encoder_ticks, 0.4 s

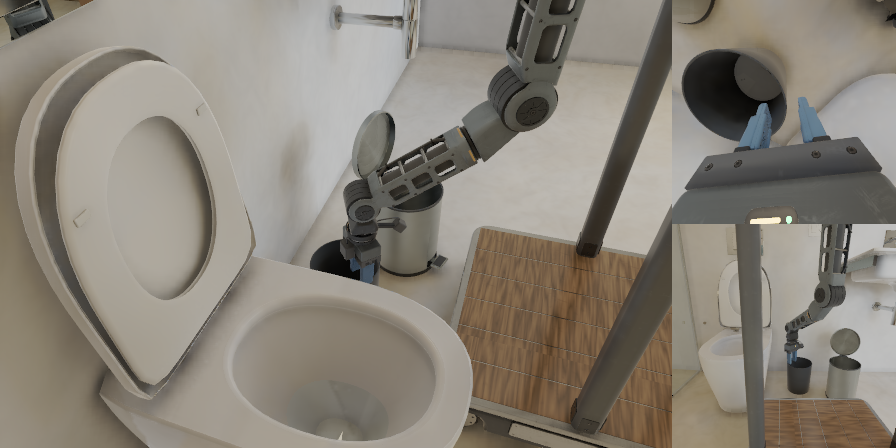R joints -61 -5 34 66 1 -61 -18, 597 102 255, 3 -3 -100, -71 71 -5, 40. Torso joints 208. Camera 322 895 1145, 29 -69 -66, -94 -34 -5
1349,1986,2439,2798,2054,1360,1843,40,208

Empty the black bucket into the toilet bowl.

1357,2003,2449,2760,2044,1383,1829,28,209
